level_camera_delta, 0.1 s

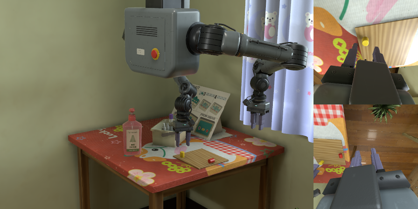R 479 602 1987, 0 100 0, 76 0 -65, 29. L 134 733 2115, 1 100 0, 96 0 26, 44. Base. Camera 815, 0 24 97, 100 0 0

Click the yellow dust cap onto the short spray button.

R500500500 L499524500500500500500 B500500500
